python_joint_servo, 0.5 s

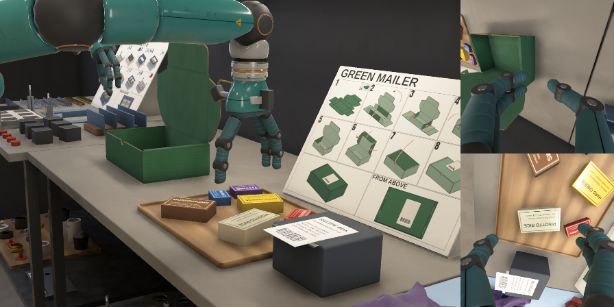R joints 84 91 -73 82 102 -87 -8, 473 -500 126, 0 0 -100, 95 32 0, 118, tips 0 -68 145, 12 67 147, -12 67 147. L joints 112 80 -102 88 138 -65 -75, 519 257 174, 5 -50 -86, 6 87 -50, 30, tips 0 24 146, 12 -23 147, -12 -23 147. Torso joints 466. Base. Camera -77 -1351 385, 50 83 -23, 86 -52 1
right.servo_j([1.467, 1.590, -1.266, 1.434, 1.776, -1.510, -0.136])
right.gripper.move(0.118)
right.move_thumb(0.000, -0.068, 0.145)
right.move_index(0.012, 0.067, 0.147)
right.move_middle(-0.012, 0.067, 0.147)
left.servo_j([1.958, 1.403, -1.788, 1.544, 2.405, -1.128, -1.308])
left.gripper.move(0.030)
left.move_thumb(0.000, 0.024, 0.146)
left.move_index(0.012, -0.023, 0.147)
left.move_middle(-0.012, -0.023, 0.147)
torso.move(0.466)
base.move(0.000, 0.000, 0.000)

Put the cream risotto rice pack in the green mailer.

right.servo_j([1.359, 1.549, -1.285, 1.468, 1.743, -1.376, -0.105])
right.gripper.move(0.117)
right.move_index(0.012, 0.066, 0.147)
right.move_middle(-0.012, 0.066, 0.147)
